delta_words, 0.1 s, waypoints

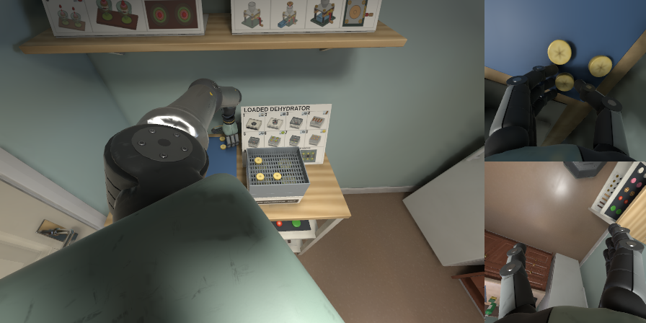R 513 324 -74, 0 100 0, -53 0 85, 126, tips 0 -75 145, 23 74 147, 0 74 147, -23 74 147. L -67 757 726, 0 100 -1, -38 1 93, 29, tips 0 23 145, 23 -20 147, 0 -24 147, -23 -20 147. Base. Head 58 52. Camera 784, 0 79 61, 100 0 0

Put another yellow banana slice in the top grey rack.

R right 0 L right 1 away 1 tipaway 1 ccw 1 close 16t500495498i500501499m500505498r500501499 B500500500 E498500
